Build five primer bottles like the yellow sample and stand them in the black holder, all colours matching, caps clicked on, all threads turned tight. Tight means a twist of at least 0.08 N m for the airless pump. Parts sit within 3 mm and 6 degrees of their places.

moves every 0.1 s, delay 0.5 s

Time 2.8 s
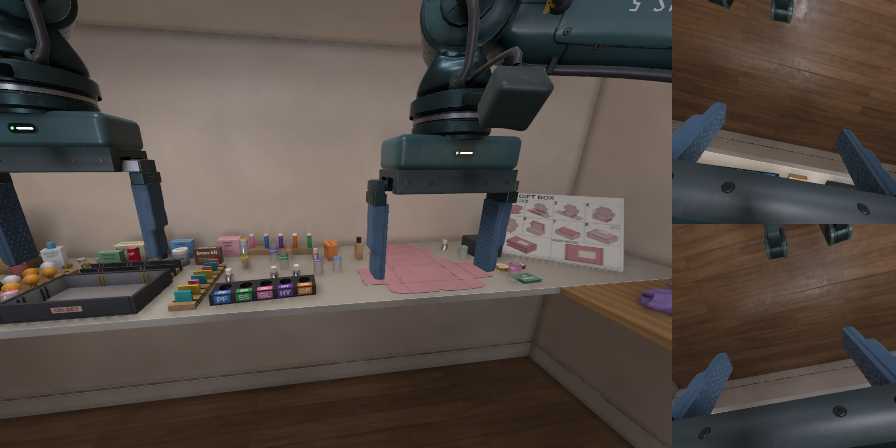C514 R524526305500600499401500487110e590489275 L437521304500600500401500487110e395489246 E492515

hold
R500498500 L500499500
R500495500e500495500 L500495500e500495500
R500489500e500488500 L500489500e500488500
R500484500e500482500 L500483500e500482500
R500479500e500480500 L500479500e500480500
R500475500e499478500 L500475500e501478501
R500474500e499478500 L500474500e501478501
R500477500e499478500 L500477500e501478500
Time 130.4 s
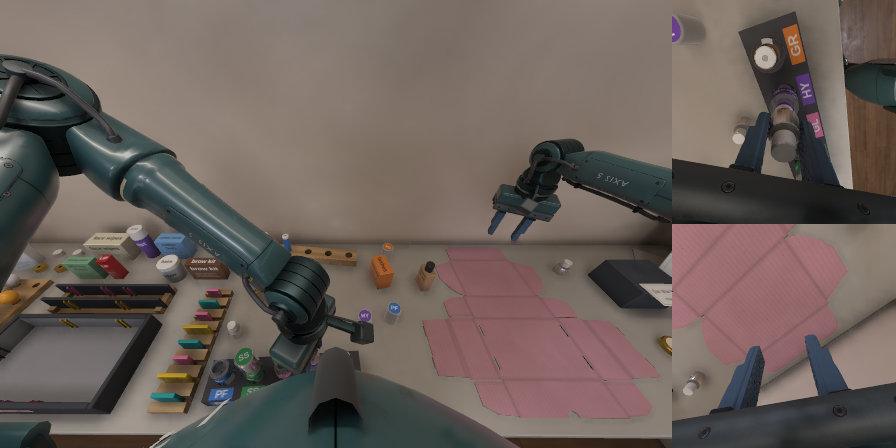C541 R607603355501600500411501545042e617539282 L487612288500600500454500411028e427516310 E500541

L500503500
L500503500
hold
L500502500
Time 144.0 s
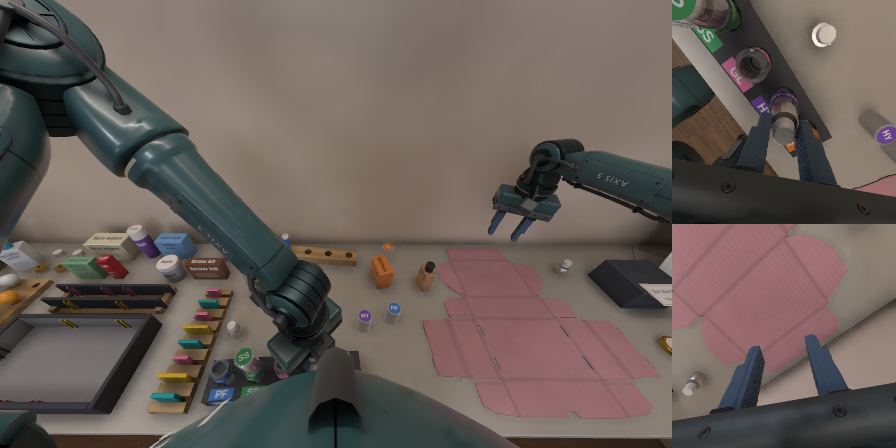C541 R607603355501600500411501545042e617539282 L487613288500600500568500573024e438504306 E500541

L500514500500504500500e501516507
L499516500500522500500e499520508
L499513501500542500500
L499513501500552500500
L499513501500554501500
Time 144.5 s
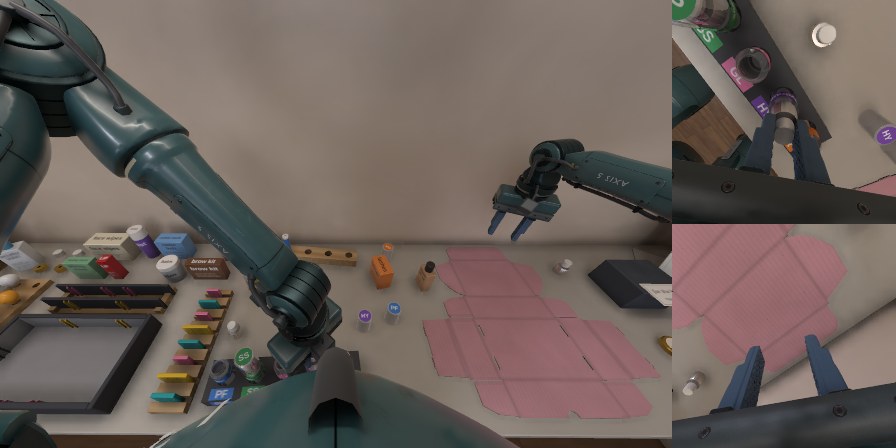C541 R607603355501600500411501546042e617539282 L487614288500600500568500573018e438504306 E500541

L499513501500556501500e509505502
L499513501500556500500e509504502
L499513501500556500500e508504502
L499513501500555500500e509505502
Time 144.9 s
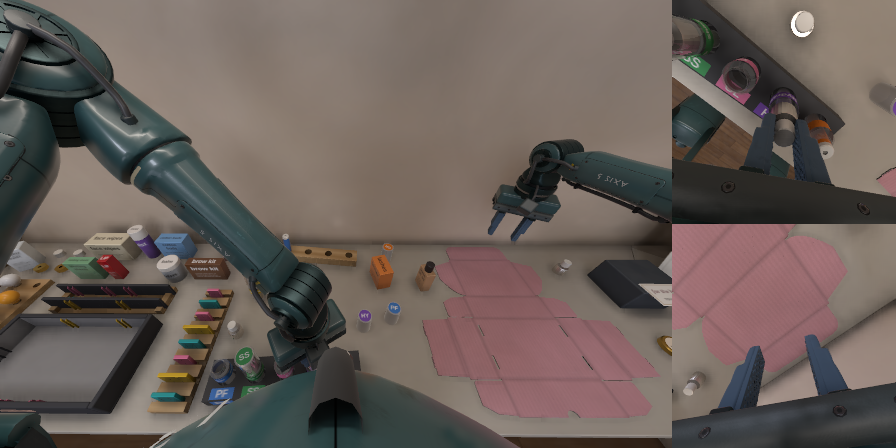C541 R607603356501600500411501546042e617539282 L487615288501600500595499533018e437507308 E500541

L499513501500556501500
L499512501500555501500
L499512501500555500500
L499512501500556500500e508505502
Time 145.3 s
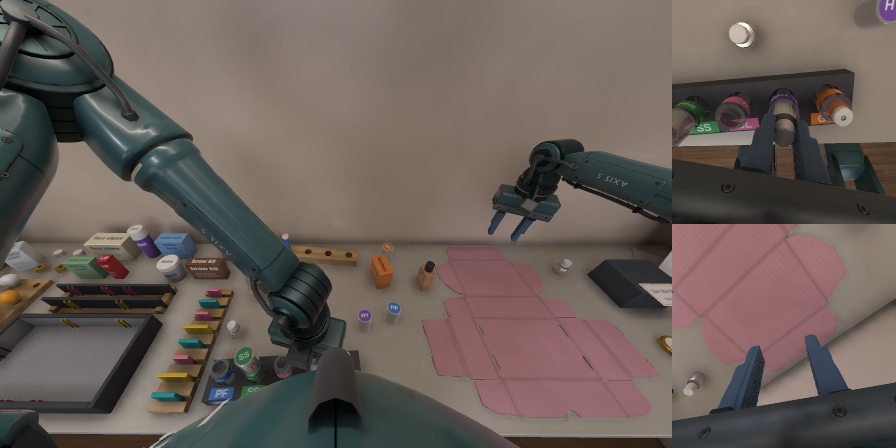C541 R607603356501600500411501546042e617539282 L487615288500600500594500465018e438506307 E500541

L499512501500556500500e511504501
L499512501500556501500
L499512501501554500500
L499512501501554500500
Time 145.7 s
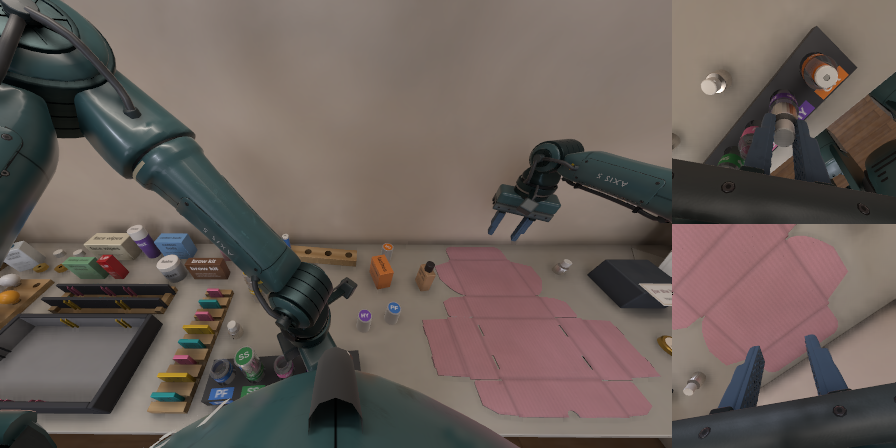C541 R607603356501600500411501545042e617539282 L487615288500600500532500405018e439505307 E500541

L499512501500555500500e509505502
L499512502500556501500
L499512502500555500500
L499512501501555500500e508506503
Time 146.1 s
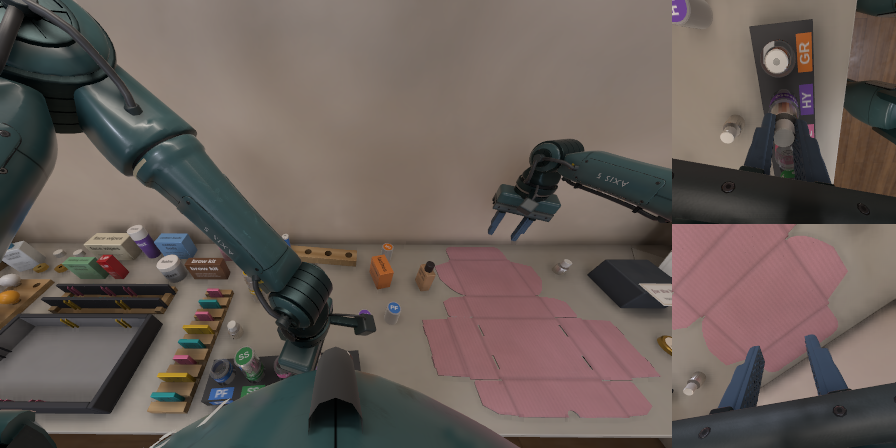C541 R607602356501600500411501546042e617539282 L487615288500600500464500407018e440503306 E500541

L499512501501555500500e510505502
L500512501501556500500e509505502
L500512502500555500500e507507503
L500512501500556500500e507507503
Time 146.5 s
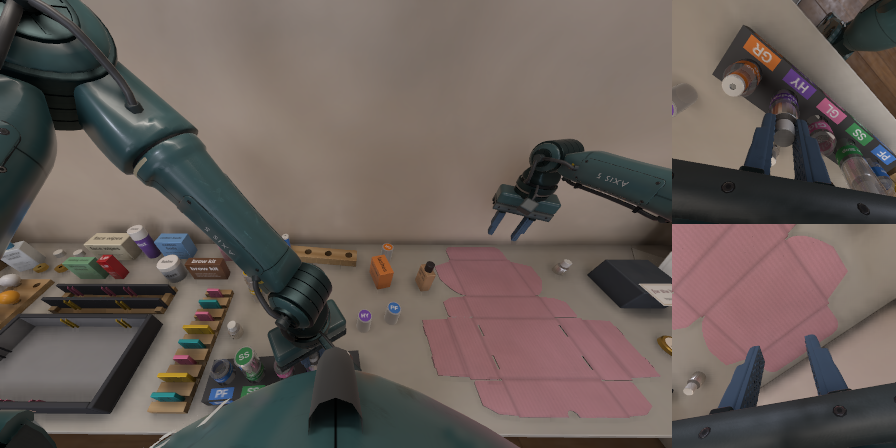C541 R607603356501600500411501546042e617539282 L487615288500600499405500470018e441503306 E500541

L500512501500556500500e507507503
L500512501500556500500e507507503
L500512501500556500500e507507503
L500512500500553500500e507507503
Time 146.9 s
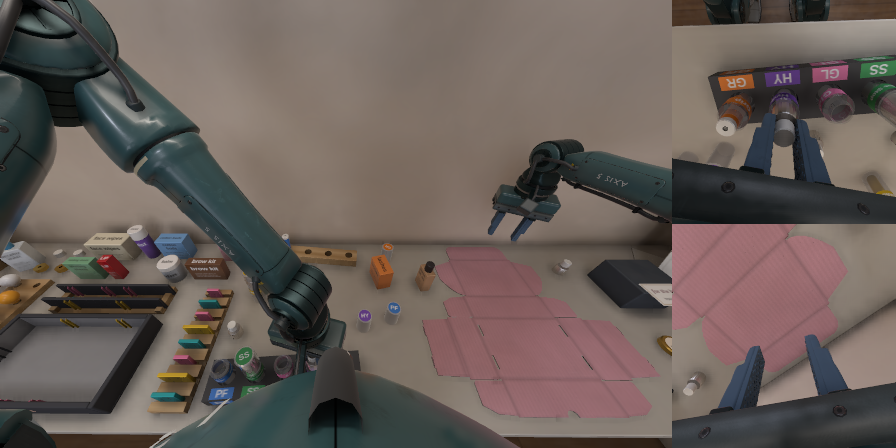C541 R607603356501600500411501546042e617539282 L487615288500600500411500545018e443502305 E500541

L500512501500535500500
L499512501500515500500
hold
hold
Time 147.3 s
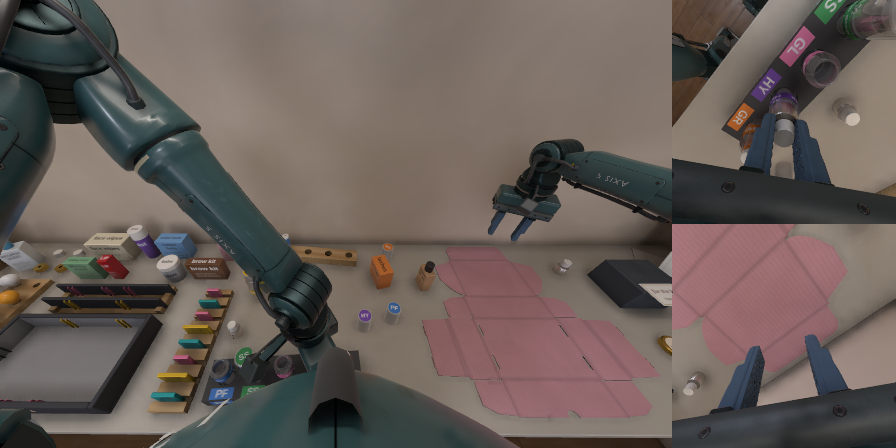C541 R607602356501600500411501546042e617539282 L487615288500600500459500591018e443501305 E500541

L500506501
L500501500500501500512
L500500500
hold
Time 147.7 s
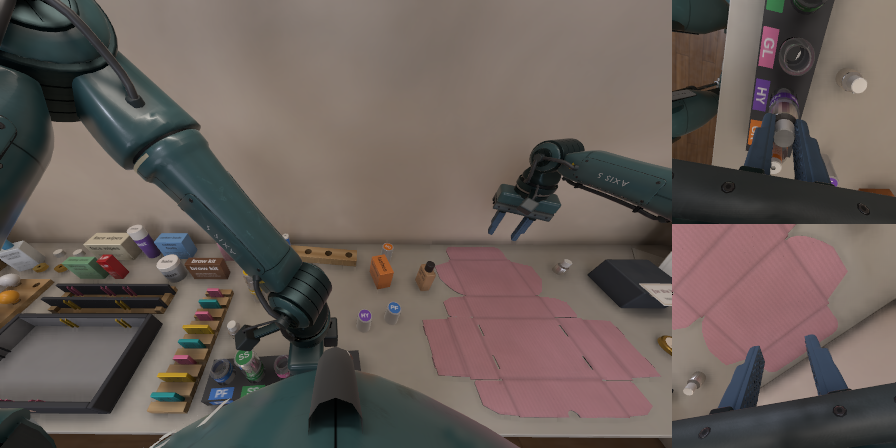C541 R607602356501600500411501545042e617539282 L487615288500600500498500600018e443501304 E500541

hold
L500498500
L500487500
L499475501500498500500
